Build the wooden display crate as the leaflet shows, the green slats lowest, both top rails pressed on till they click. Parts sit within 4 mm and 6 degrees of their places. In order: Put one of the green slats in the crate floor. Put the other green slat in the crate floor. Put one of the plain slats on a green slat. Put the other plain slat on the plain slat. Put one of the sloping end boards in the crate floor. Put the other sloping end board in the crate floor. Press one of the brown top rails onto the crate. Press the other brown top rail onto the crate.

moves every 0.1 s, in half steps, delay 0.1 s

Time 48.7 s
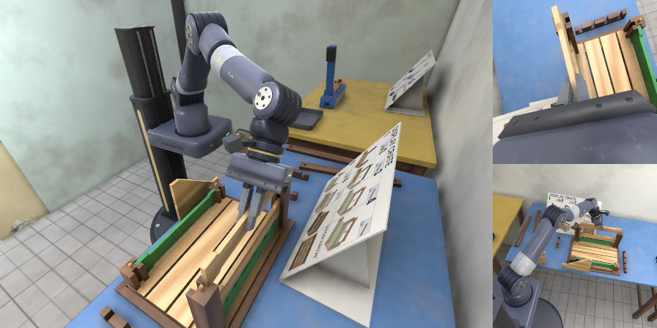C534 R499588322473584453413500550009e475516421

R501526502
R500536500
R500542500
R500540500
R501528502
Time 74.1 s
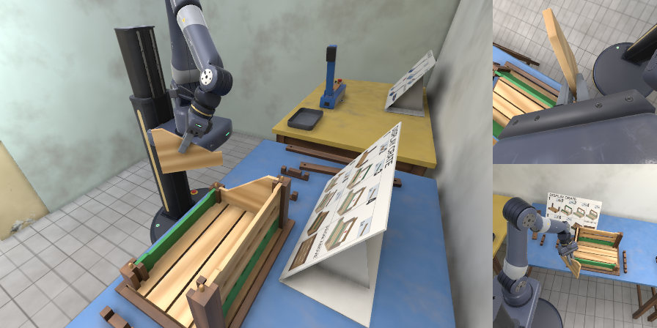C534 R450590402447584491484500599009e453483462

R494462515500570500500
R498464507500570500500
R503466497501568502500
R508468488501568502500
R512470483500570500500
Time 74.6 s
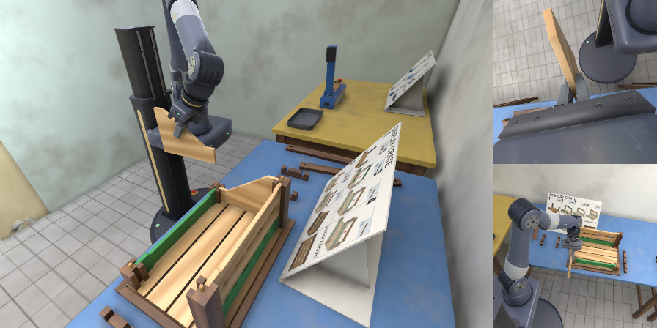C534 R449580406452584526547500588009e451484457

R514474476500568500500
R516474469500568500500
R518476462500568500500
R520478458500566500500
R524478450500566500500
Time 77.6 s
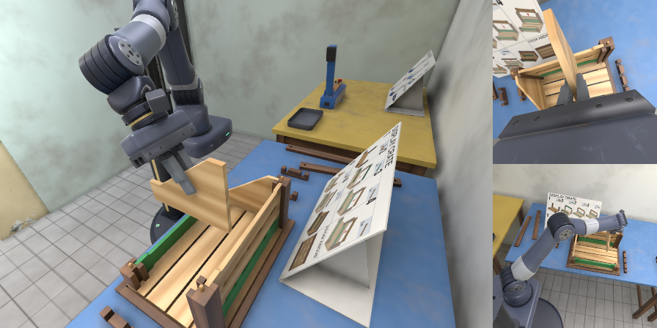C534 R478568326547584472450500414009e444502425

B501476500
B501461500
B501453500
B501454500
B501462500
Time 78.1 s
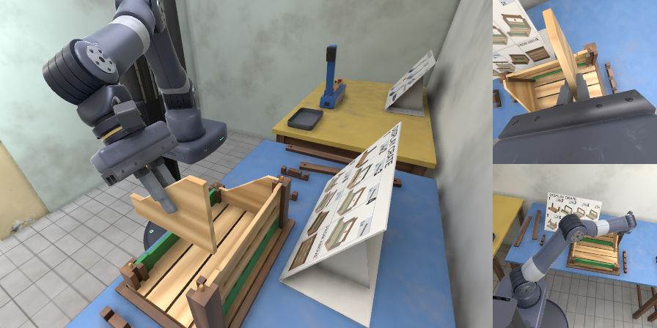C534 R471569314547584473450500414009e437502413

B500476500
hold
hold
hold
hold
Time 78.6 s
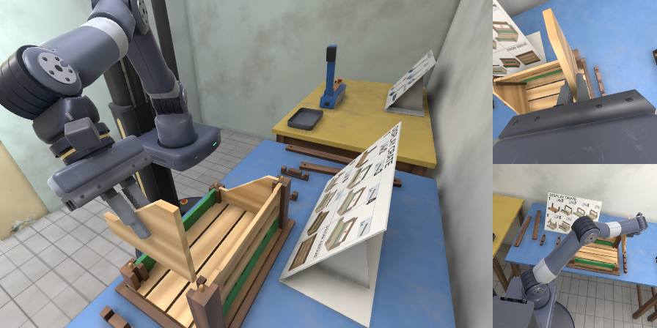C534 R466569304547584473450500414009e432502403

R497508500
R496516501
R497518503
R498514501
R498510501
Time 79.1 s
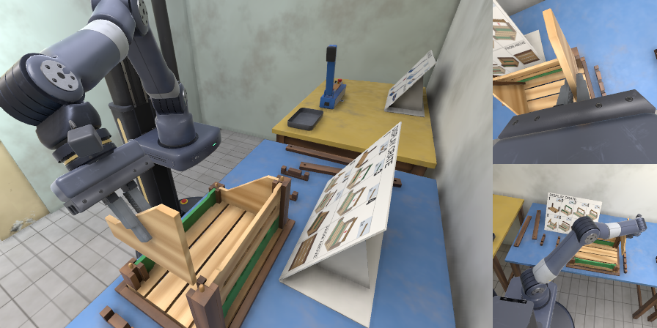C534 R465571304547584473450500414009e432502402

R500510503
R500508500
hold
R502504499
hold
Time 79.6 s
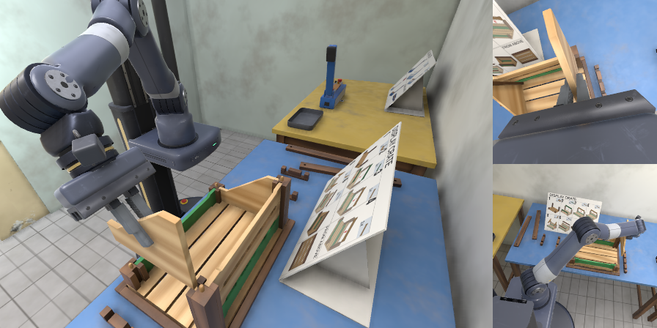C534 R465574304547584473450500413009e432503402

hold
hold
R503508500
R503516500
R500530500
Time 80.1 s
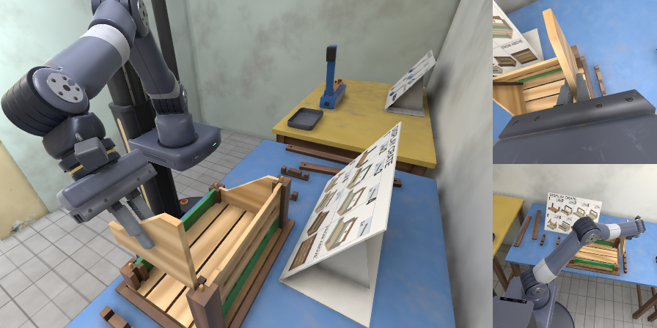C534 R466575304547584473450500413009e432503402

R500542500
R500554500
R500558500
R498556501
R500550503
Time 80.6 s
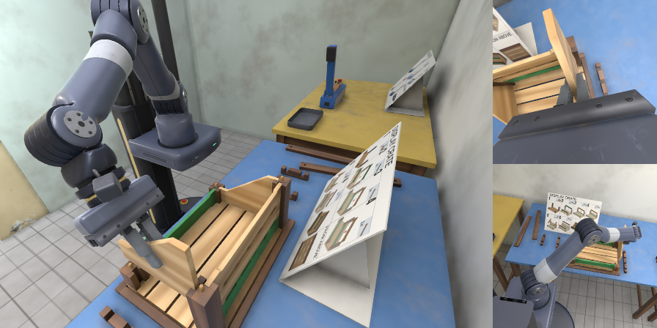C534 R466588304547584473450500413009e432506398

R501536502
R500528500
R500520500
R500514500
R501512502
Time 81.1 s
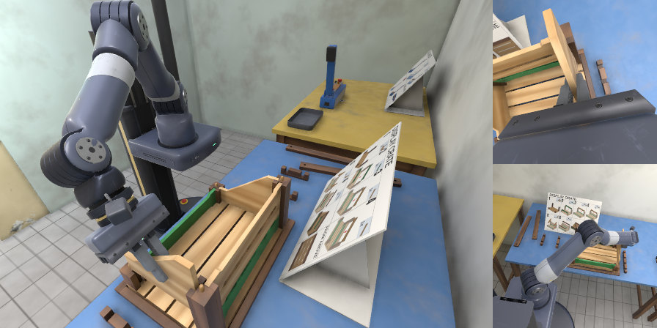C534 R466596304547584472450500414009e433509396

R501510502
R500508500
R499506498
hold
R498504501
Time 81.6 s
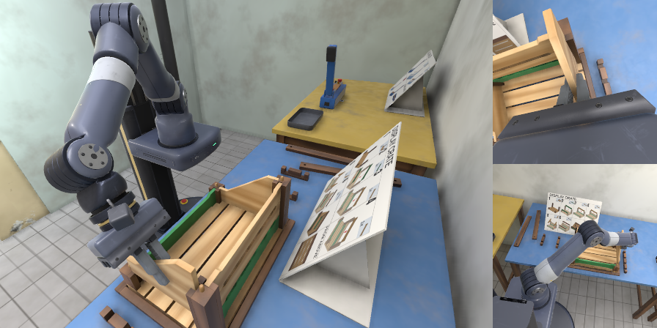C534 R466599304547584473450500413009e433510395

hold
hold
hold
R498504501
R498510501
R498524501
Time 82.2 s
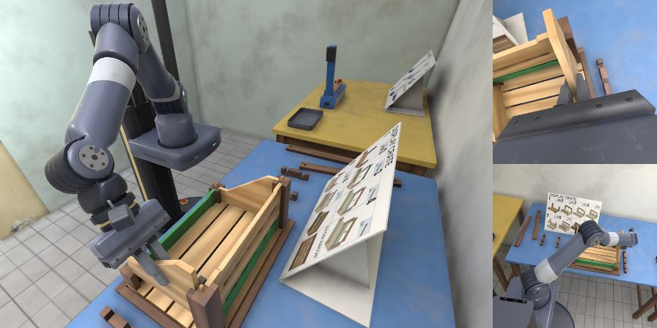C534 R466599304547584472450500413009e433510395

R501536502
R501542502
R501542502
R498528501
R498516501
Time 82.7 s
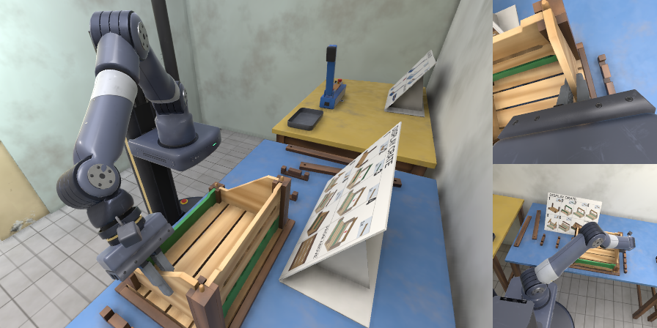C534 R466608304547584472450500414009e433514392

R500506500
hold
hold
hold
R498500501500500500517
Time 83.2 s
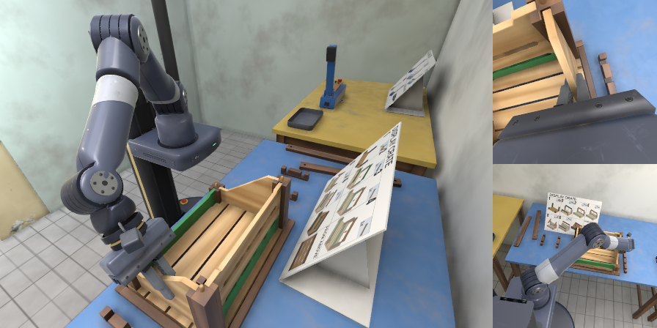C534 R466611304547584472450500414009e433515391

hold
hold
hold
hold
hold
R501474502
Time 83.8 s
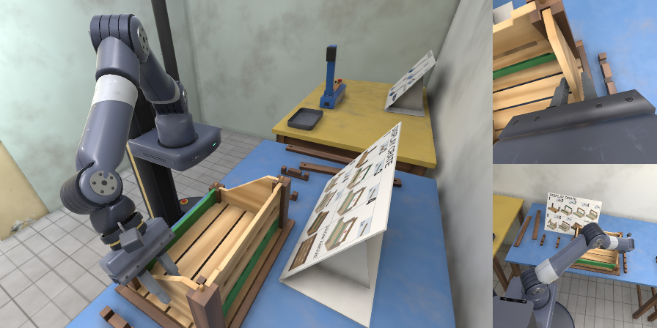C534 R465611304547584472450500414026e433515391

R501444502497498500500
R501410502494490502500
R503394503489482506500
R509388508480468511500
R519398513474458516534
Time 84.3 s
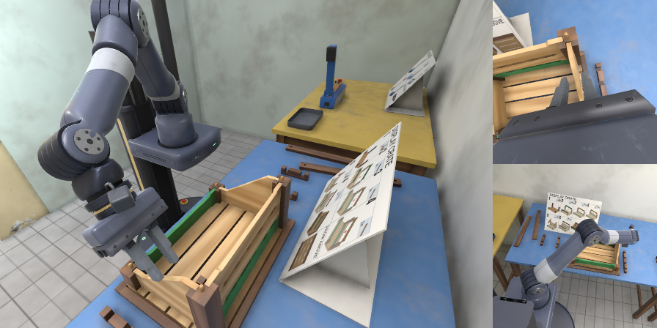C534 R466590304547583471459492409026e432508397

R526408520471452518500
R533418527471450518500
R538430531471448518500
R541436534471446518500
R545446536470446517500
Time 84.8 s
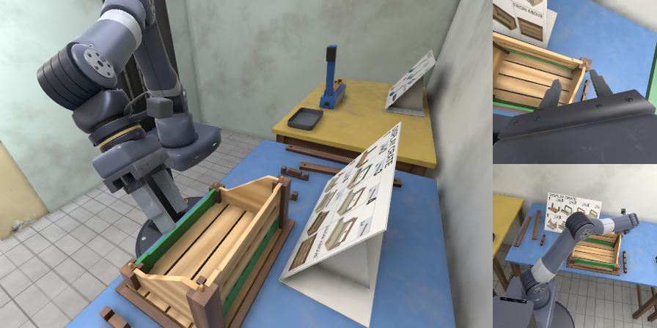C534 R474567311546583470506463407061e435498408

R547452539470446517500
R550460542471446518500
R551464543471446518500
R552468545470446517500
R552472545470444517500
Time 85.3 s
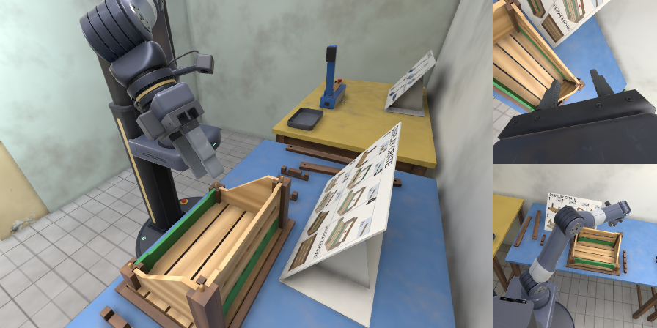C534 R487555322548583471555446436060e439491419

R555476545470444517500
R556480547470444517500
R556484550471446516500
R556486550470446517500
R555490548470446517500
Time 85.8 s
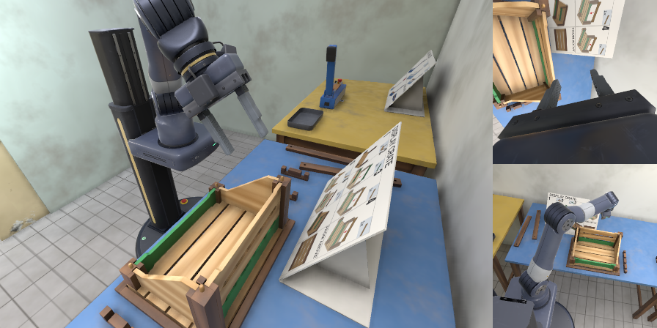C534 R502549335550582472584446489060e442487428

R556492550470444517500
R555496548471446516500
R558496548470444514500
R556500550470444514500
R559502553470444514500
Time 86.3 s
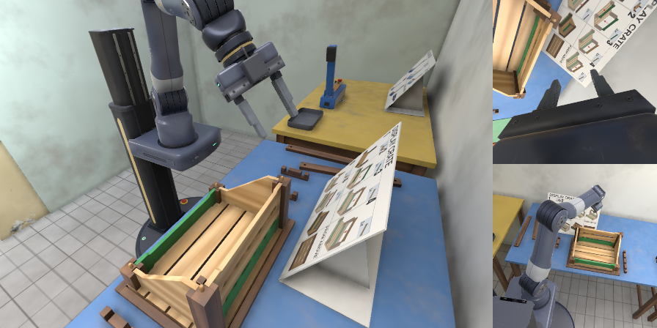C534 R518548348551582474580465548060e445485435

R556504550470446514500
R555506548470446514500
R556508550469446513500
R559510550469444513500
R556512550469446513500
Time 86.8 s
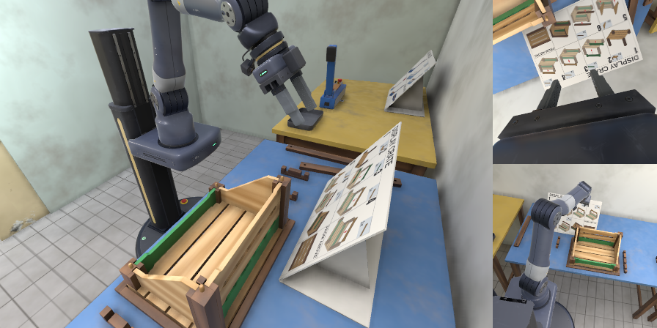C534 R533549362553582477547494588060e448485439

R556514550467446514500
R556516550468446511500
R556520550468444511500
R555520548468446511500
R555522548466446512500
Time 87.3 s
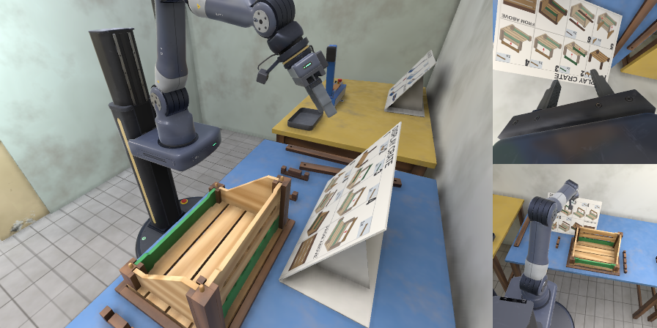C534 R549553376555581480497526597060e453485441

R555524548466446512500
R555526548466446512500
R554528547466446512500
R551530543466448509500
R550532545466446509500
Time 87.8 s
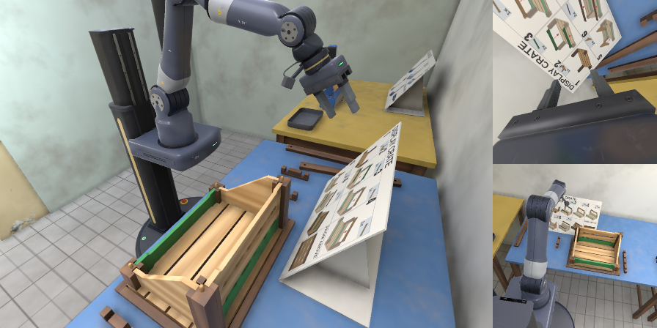C534 R564560389555581481449551570060e461488442

R550534545465446511500
R551538543465446511500
R550540542465448511500
R546542540464448509500
R547544542464448509500
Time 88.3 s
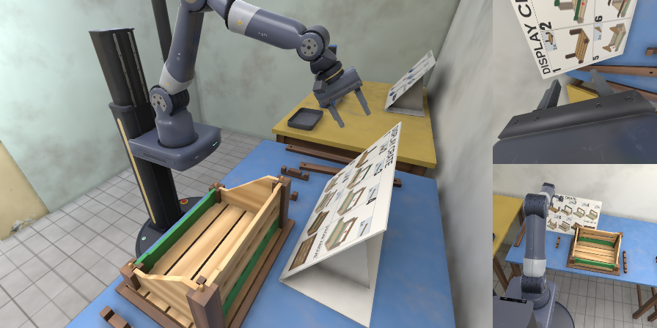C534 R577570401556581482421559517060e471492443

R544548539463448512500
R542550535463450512500
R541556534465448511500
R541560534464448509500
R537562529462450510500
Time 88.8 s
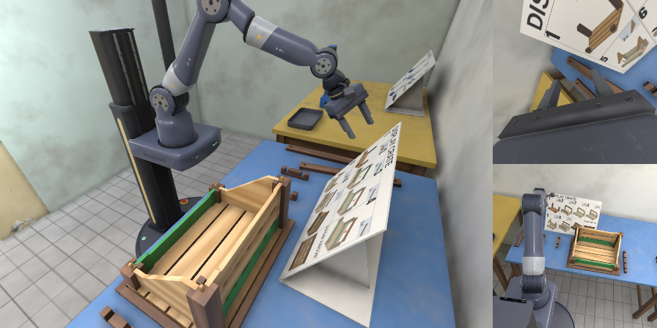C534 R589584411557580482422546458060e482499445

R534568529463450512500
R530578524463450512500
R525582521462452510500
R518584516465456511500
R513582513468462511500
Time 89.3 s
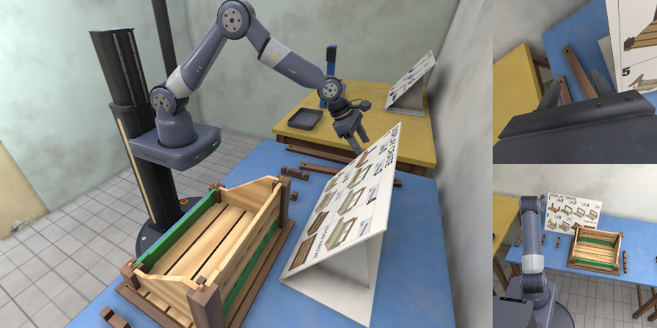C534 R598604418557579480448516416060e494509446

R507564505478472508500
R501542502485482504500
R499520498
hold
hold
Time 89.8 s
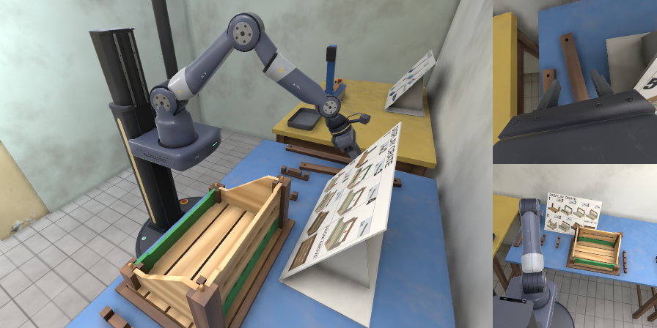C534 R599617419557579478464500407060e501517446

hold
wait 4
R500512500
R503528503
R502544506
R501548504
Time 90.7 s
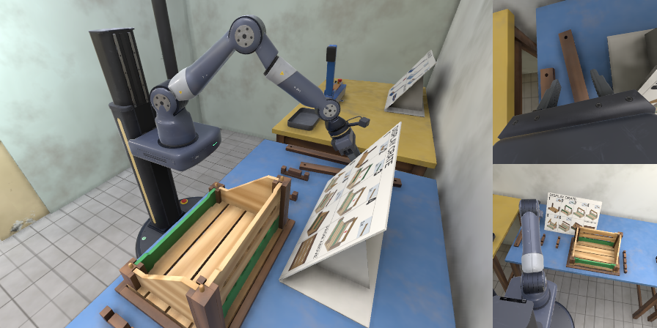C534 R600621419557579478464500407060e502519446

R501548502
R500542500500498500494
R498530501
R497516500500500500500
hold
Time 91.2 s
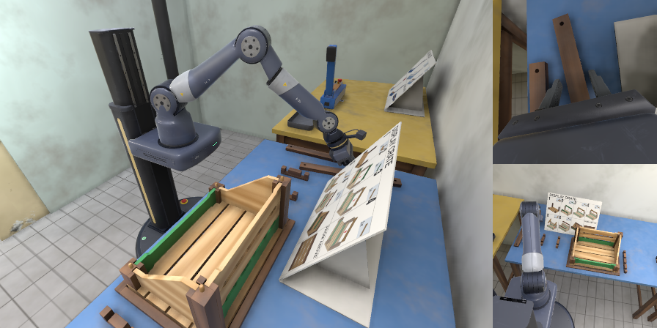C534 R600631420557579478465500406054e506526445

R500502500
hold
R500500500500500500460
R497500500500500500460
R497500500500500500460
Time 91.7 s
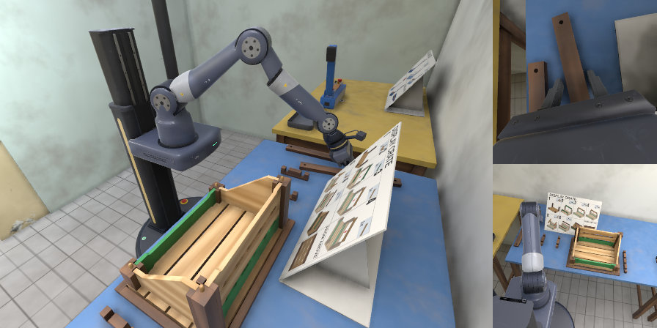C534 R600632420557579478465500406045e507527445

R500500500500500500460
R500500500
hold
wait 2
R499474498
R499442498
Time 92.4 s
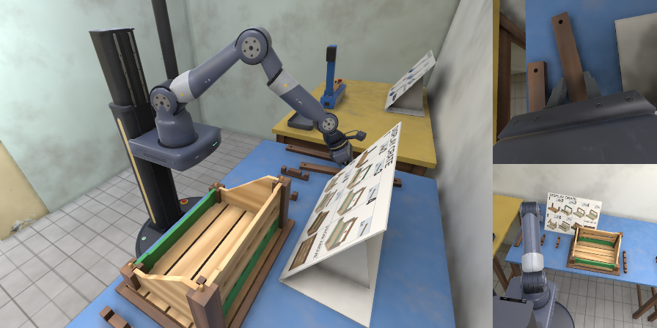C534 R600632420557580478465500406035e507527445

R498408501
R498388501
R500372500
R499370498
R497374497500504500500
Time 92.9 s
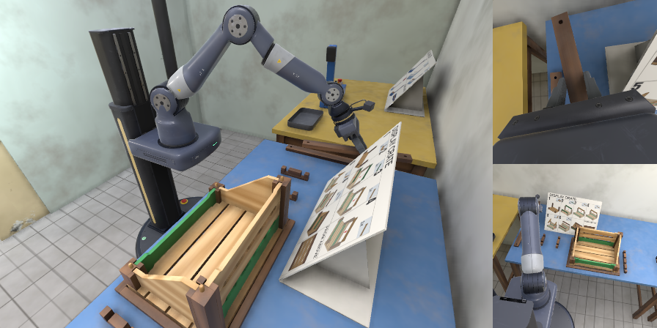C534 R600604420557579478465500406035e498513447

R496376495500508500500
R490376490500514500500
R479378481500518500500
R465384467500524500500
R452394451500530500500
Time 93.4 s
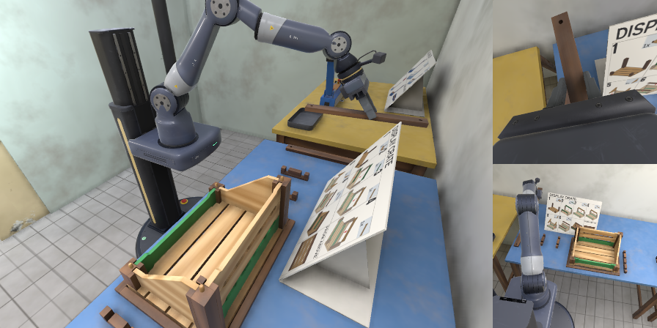C534 R597570416554579472454500411035e486501450

R439412438500534500500
R429430426500536500500
R420450415498538501500
R415466409500538503500
R413482406501538502500
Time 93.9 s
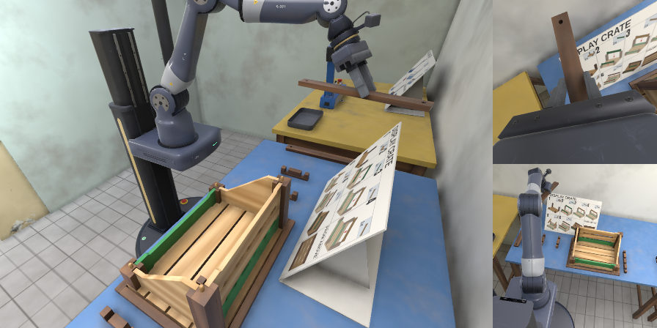C534 R579550397542579456428500431035e475493449

R412494404500538500500
R413504406498538501500
R412508404498538501500
R414516405500538500500
R416522406501536502500
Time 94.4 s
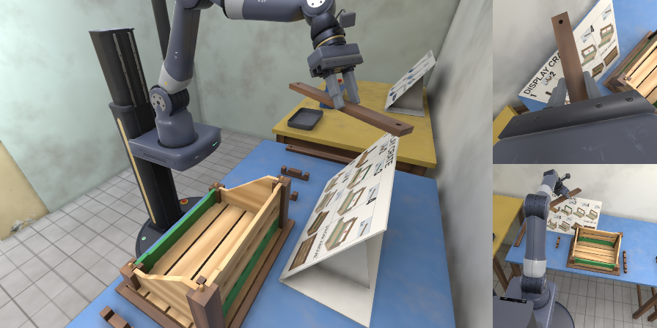C534 R556550371524580445409500460035e467490443

R414528405501538502500
R417530411498536501500
R417532411498536501500
R419536411500538500500
R421540412500538500500
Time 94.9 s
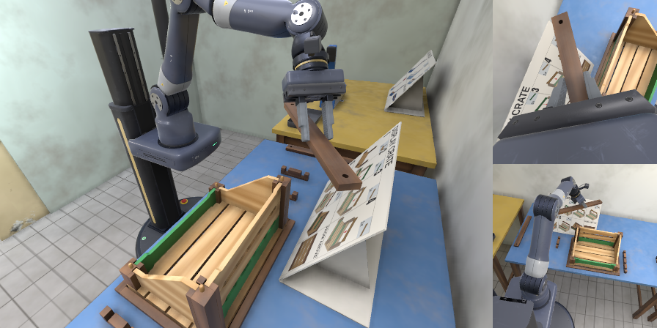C534 R533558346504580440400500493035e466492434

R420546415500538500500
R420548415500538500500
R425552421500540500500
R432556429498542501500
R442558442498540501500
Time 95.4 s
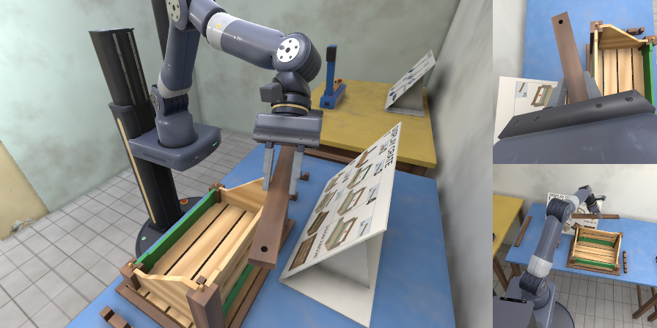C534 R513571323482581444405500530035e468501419

R460548463500532500500
R479532484500522500500
R495518497
R497512500
R498504501500500500500
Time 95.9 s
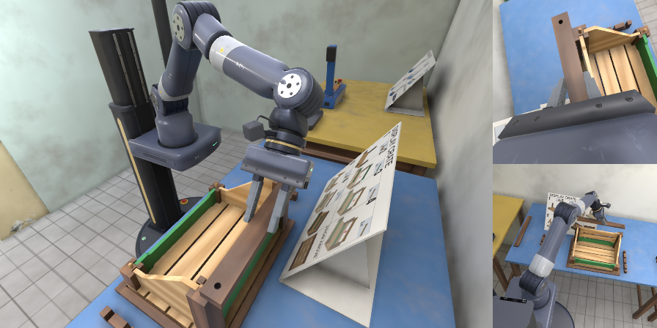C534 R505581316470580449413499550035e471511409

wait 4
R501500502
hold
R500500503
hold
hold
R486504509
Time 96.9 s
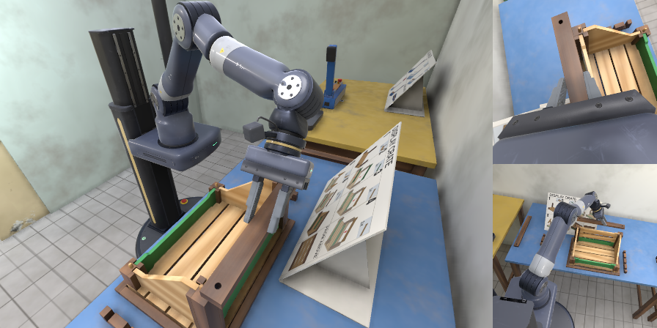C534 R506581316470580449413499550035e472511409

R474508516500500497500
R468508518
R470508520
R479510515
R486512509
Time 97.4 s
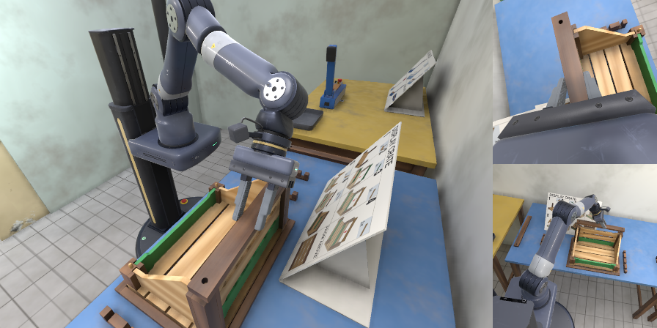C534 R500583319471581449413501550035e468506412

R494512502
R498510501
R500508500
R500506500
R499504498
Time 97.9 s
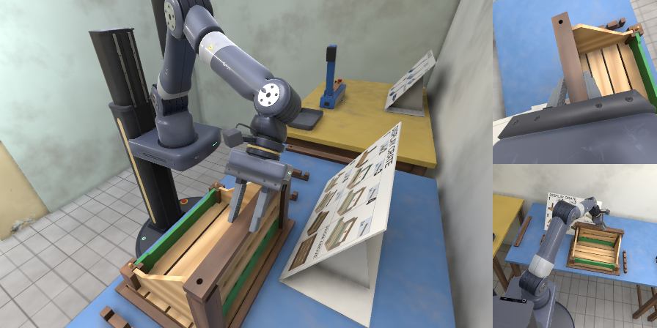C534 R498586320471581449413500550035e467505412

R497504500
R497504500
R497506500
R500508500500500500500
R500508500
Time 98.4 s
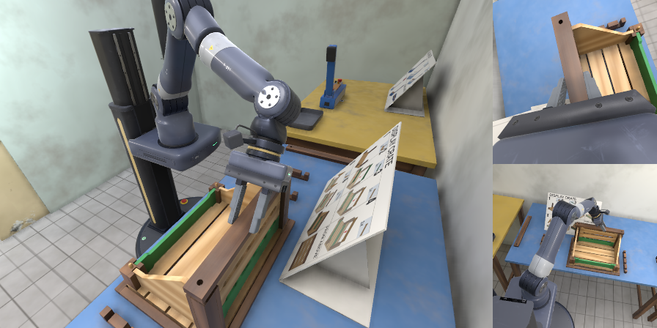C534 R498586320471580448413501550035e467505412

R499508498498500501500
R499506498
hold
hold
hold
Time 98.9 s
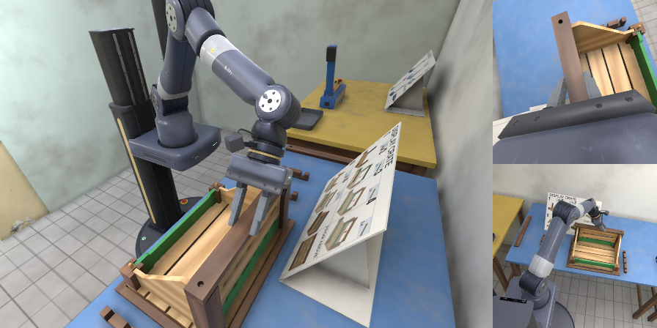C534 R498588320470580448413500550035e468506412

R499504498
R499508498
R499510498
R500508500
R499512498
R499514498
R499518498
R499520498
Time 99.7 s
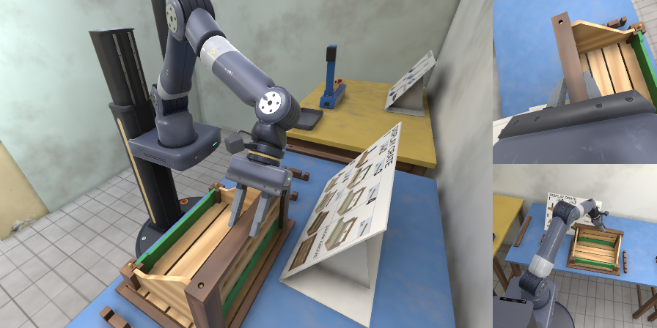C534 R498589320470580448413500550035e468506411

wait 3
R499520498
R499522498
hold
R499524498
R499522498
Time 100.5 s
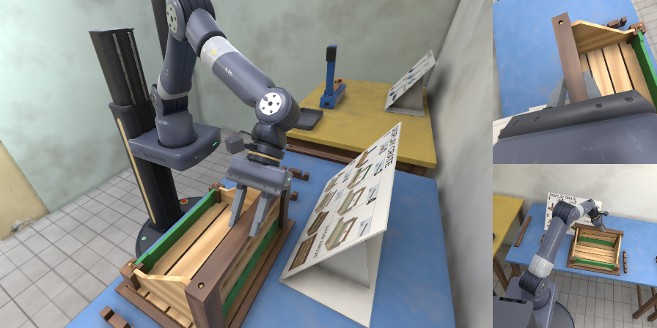C534 R498589320470579447413500550035e468506412

hold
hold
R499516498
R499510498
R499508498
R499506498
hold
hold
R499502498
R499500498
R499498498
hold
hold
R500500500
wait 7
R500500500500500500519
hold
